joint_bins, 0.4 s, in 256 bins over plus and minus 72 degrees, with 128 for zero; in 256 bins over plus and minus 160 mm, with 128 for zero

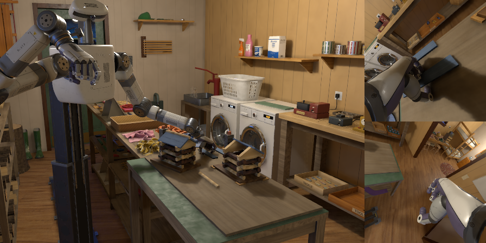R joints 15 77 27 118 81 -99 23, 420 -441 551, 0 0 -100, 100 0 0, 28, tips 16 17 107, 16 77 108, 6 44 74, -10 40 66, -21 39 59. L joints 1 34 0 69 4 -48 55, 466 561 8, 0 1 -100, -63 -78 0, 28, tips 16 -17 106, 16 -76 107, 6 -44 74, -10 -41 66, -22 -39 59. Torso joints 928. Base. Camera 1161 -1272 685, -42 88 -23, 90 43 0

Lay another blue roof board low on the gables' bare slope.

128 128 128 128 128 128 128 75 128 128 128 128 128 128 128 128 128 128 128 128 128 128 128 128 128 128 128 128 128 128 55 129 124 128 129 132 128 128 128 128 128 128 128 128 128 128 128 128 128 128
